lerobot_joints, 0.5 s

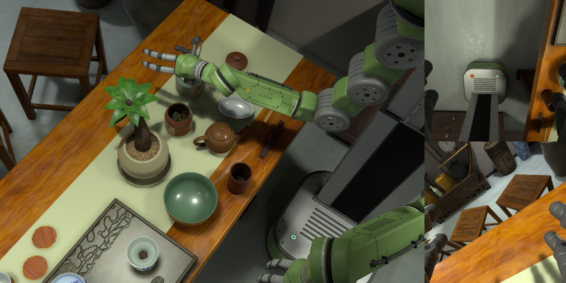R joints 69 5 -4 99 131 47 -30, 199 -766 223, -6 -92 -38, -83 25 -50, 114, tips 18 -65 147, 18 65 147, -18 65 147, -18 -65 147. L joints -28 66 28 14 127 139 -115, 630 -95 425, 0 0 -100, 0 -100 0, 126, tips 18 74 147, 18 -74 147, -18 -74 147, -18 74 147. Torso joints 845. Camera 934 -195 1432, -43 -21 -88, -57 82 8
{"right_j1.pos": 68.7, "right_j2.pos": 4.5, "right_j3.pos": -3.6, "right_j4.pos": 99.4, "right_j5.pos": 131.0, "right_j6.pos": 47.1, "right_j7.pos": -30.2, "right_grip.pos": 90, "right_thumb_x.pos": 18.5, "right_thumb_y.pos": -65.4, "right_thumb_z.pos": 147.0, "right_index_x.pos": 18.4, "right_index_y.pos": 64.6, "right_index_z.pos": 146.6, "right_middle_x.pos": -18.4, "right_middle_y.pos": 64.6, "right_middle_z.pos": 146.6, "right_ring_x.pos": -18.4, "right_ring_y.pos": -64.7, "right_ring_z.pos": 146.6, "left_j1.pos": -28.0, "left_j2.pos": 66.2, "left_j3.pos": 28.3, "left_j4.pos": 13.9, "left_j5.pos": 126.8, "left_j6.pos": 139.0, "left_j7.pos": -115.2, "left_grip.pos": 100, "left_thumb_x.pos": 18.4, "left_thumb_y.pos": 74.0, "left_thumb_z.pos": 146.6, "left_index_x.pos": 18.4, "left_index_y.pos": -74.1, "left_index_z.pos": 146.5, "left_middle_x.pos": -18.4, "left_middle_y.pos": -74.1, "left_middle_z.pos": 146.5, "left_ring_x.pos": -18.4, "left_ring_y.pos": 74.1, "left_ring_z.pos": 146.5, "t1.pos": 845.0}

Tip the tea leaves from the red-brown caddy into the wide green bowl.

{"right_j1.pos": 75.8, "right_j2.pos": -0.5, "right_j3.pos": -8.4, "right_j4.pos": 96.1, "right_j5.pos": 132.6, "right_j6.pos": 10.0, "right_j7.pos": -26.1, "right_grip.pos": 90, "right_thumb_x.pos": 18.4, "right_thumb_y.pos": -65.3, "right_thumb_z.pos": 147.0, "right_index_x.pos": 18.4, "right_index_y.pos": 64.9, "right_index_z.pos": 146.5, "right_middle_x.pos": -18.4, "right_middle_y.pos": 64.9, "right_middle_z.pos": 146.5, "right_ring_x.pos": -18.4, "right_ring_y.pos": -65.0, "right_ring_z.pos": 146.5, "left_j1.pos": -28.0, "left_j2.pos": 66.3, "left_j3.pos": 28.1, "left_j4.pos": 13.9, "left_j5.pos": 126.8, "left_j6.pos": 138.9, "left_j7.pos": -115.2, "left_grip.pos": 100, "left_thumb_x.pos": 18.4, "left_thumb_y.pos": 74.0, "left_thumb_z.pos": 146.6, "left_index_x.pos": 18.4, "left_index_y.pos": -74.1, "left_index_z.pos": 146.5, "left_middle_x.pos": -18.4, "left_middle_y.pos": -74.1, "left_middle_z.pos": 146.5, "left_ring_x.pos": -18.4, "left_ring_y.pos": 74.1, "left_ring_z.pos": 146.5, "t1.pos": 845.0}
